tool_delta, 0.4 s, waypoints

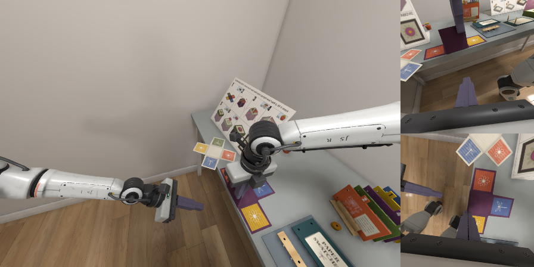R 133 455 211, -2 100 0, 95 2 30, 0. L -2 557 206, 79 62 5, 6 0 -100, 0. Base. Camera 1314, 0 65 76, 100 0 0

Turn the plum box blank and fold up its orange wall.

R484515499500499447500 L500500500 B500500500
